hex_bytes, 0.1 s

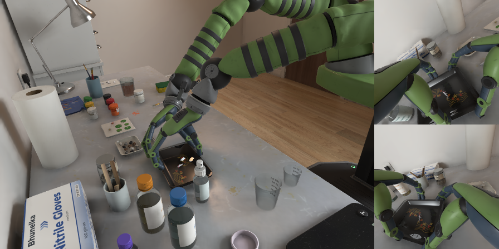R -77 444 628, 29 67 -69, -92 1 -38, 110, tips 15 -25 142, 23 103 144, 6 98 144. L -50 424 566, 0 100 0, 92 0 38, 102, tips 16 17 143, 23 -100 144, 6 -101 144. Camera 464, -4 49 87, 100 8 0

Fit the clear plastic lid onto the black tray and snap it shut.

8008008008008008003308008008008008008008008008007FD801808800800800431800800800800800800800800800
